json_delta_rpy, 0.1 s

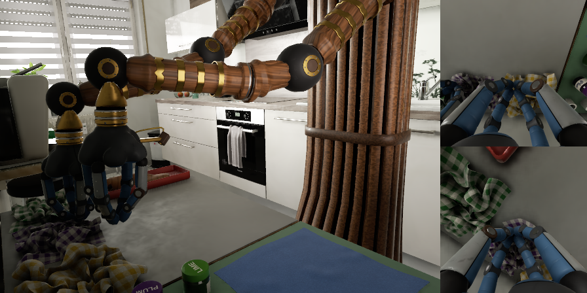R 891 -148 793, 7 0 -100, -6 100 0, 5, tips 0 -12 179, 13 0 180, 0 13 179, -13 0 179. L 846 44 847, 7 -1 -100, -70 71 -5, 5, tips 0 12 179, 13 0 179, 0 -13 179, -13 0 180. Base. Camera 1007 630 1100, -58 -79 -22, -80 60 -5

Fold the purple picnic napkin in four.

{"right": {"position": {"x": -4.1, "y": -1.6, "z": -0.9}, "rotation": {"roll": 0.2, "pitch": 0.0, "yaw": -2.0}, "grip": 0.02}, "left": {"grip": 0.02}}
